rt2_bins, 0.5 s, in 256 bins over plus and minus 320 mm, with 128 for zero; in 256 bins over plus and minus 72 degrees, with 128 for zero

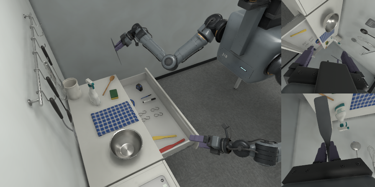R 546 -653 588, 78 -18 -60, 14 98 -11, 15. L 445 217 517, 47 -70 -54, 58 -21 78, 94. Base. Camera 868 496 1346, -27 -62 -73, -90 43 -2

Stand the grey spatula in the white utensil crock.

0 130 119 140 137 117 118 255 128 128 128 128 128 128 0 128 128 128
